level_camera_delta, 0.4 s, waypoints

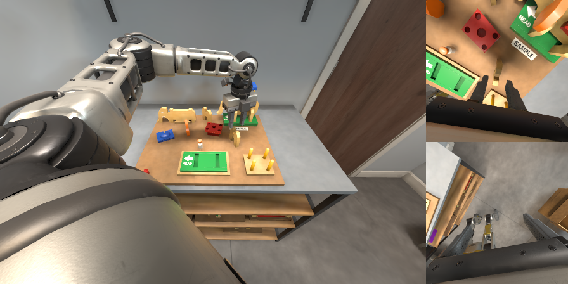R 433 159 -43, 0 100 0, 72 0 -69, 110. L 92 342 448, 0 100 0, 93 0 37, 38. Base. Head 44 45. Camera 1319, 0 71 71, 100 0 0

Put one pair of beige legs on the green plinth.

R500500500 L501554499500500500500 B500500500
